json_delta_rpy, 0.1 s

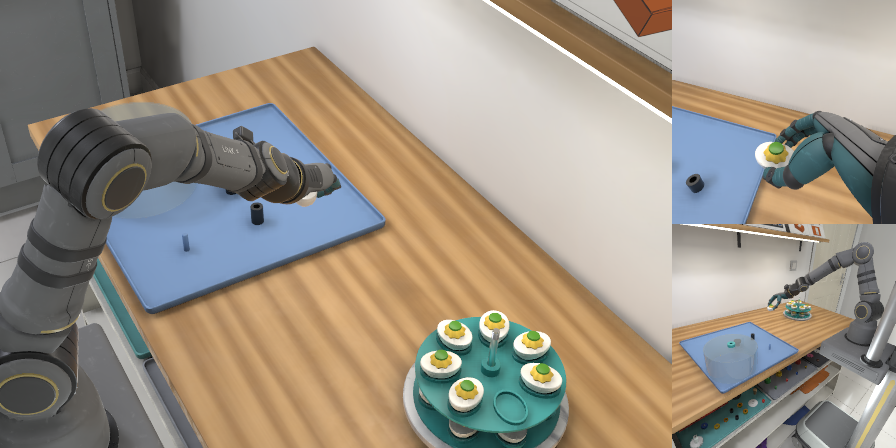R 522 213 166, 8 56 -82, 99 -15 0, 33, tips 12 15 104, 20 60 106, 5 61 105. Base. Camera 12 -769 1021, 38 67 -64, 87 -50 0

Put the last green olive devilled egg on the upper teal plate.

{"arm": {"position": {"x": 0.8, "y": -22.4, "z": 2.1}, "rotation": {"roll": -0.3, "pitch": 0.1, "yaw": -0.7}, "grip": 0.37}}
